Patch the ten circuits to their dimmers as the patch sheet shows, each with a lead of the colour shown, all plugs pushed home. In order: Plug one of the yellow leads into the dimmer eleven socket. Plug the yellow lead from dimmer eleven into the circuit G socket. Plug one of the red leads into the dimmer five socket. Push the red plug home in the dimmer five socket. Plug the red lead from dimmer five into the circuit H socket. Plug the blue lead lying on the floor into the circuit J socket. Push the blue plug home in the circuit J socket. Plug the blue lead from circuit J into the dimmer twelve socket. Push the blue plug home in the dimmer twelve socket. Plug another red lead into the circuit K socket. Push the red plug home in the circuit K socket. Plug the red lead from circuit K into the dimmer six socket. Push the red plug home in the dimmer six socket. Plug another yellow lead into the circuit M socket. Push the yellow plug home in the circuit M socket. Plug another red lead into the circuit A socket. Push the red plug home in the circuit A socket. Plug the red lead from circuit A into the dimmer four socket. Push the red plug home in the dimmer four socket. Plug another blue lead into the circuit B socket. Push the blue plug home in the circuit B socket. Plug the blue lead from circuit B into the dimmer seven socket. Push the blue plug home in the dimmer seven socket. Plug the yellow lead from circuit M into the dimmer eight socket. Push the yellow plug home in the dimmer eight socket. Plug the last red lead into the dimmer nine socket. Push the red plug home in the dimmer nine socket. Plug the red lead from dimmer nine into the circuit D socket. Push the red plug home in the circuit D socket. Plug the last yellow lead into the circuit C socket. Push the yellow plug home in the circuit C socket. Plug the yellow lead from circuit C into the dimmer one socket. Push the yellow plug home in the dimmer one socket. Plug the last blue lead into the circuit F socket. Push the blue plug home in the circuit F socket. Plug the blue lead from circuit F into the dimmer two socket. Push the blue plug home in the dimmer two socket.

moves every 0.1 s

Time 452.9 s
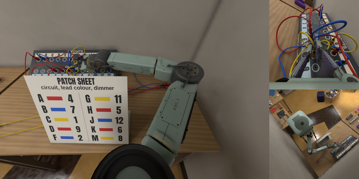C547 R414589385420544540514448584010e546561324 E498547

R500501500499501498518
R500501500499501499500
hold
hold
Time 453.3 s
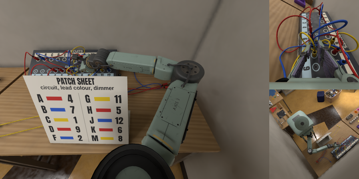C547 R414589384421546541514449585025e546560323 E498547

hold
hold
R501499500
R504498498
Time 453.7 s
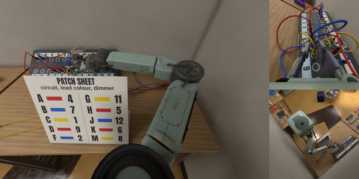C547 R414589384421546541514449585028e546560323 E498547

R509495495
R517489491
R524482487
R530474481501499497500
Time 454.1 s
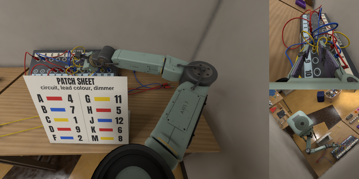C547 R423583379421546541514449585028e552557318 E498547

R534468477501498493500
R536467478502497488500
R539469480503496483500
R545473482502497482500
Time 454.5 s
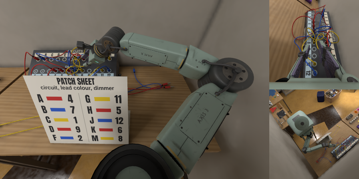C547 R437571370429557540503445583028e561548306 E498547

R550478485500499483500
R554484489498502484500
R558489493496504485500e514494476
R558495496495506486500e512502483
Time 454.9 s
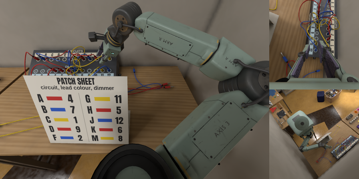C547 R464563365447575540492449585028e568542294 E498547

R559500498494507485500e510497482
R557504499494507484500e507497486
R558506500494507483500e505499490
R557510502494507482500e502495491
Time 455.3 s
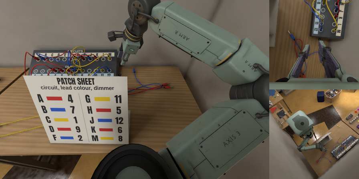C547 R485564364467586538490457590028e572542287 E498547

R556512502493508481500e500498497
R553514502494508480500e498496499
R551516503494508479500
R551519504494508478500
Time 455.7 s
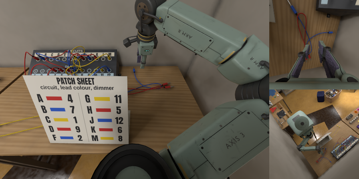C547 R511571364501595530490470595028e572539284 E498547

R550521504494507479500
R550526504495506480500
R548530504496506482500
R543534504497504486500
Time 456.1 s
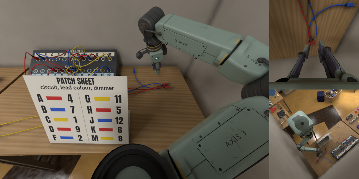C547 R532583366529593522492480598028e570535282 E498547

R535537503497503490500
R524535503
R514529502500501497500
R507521500
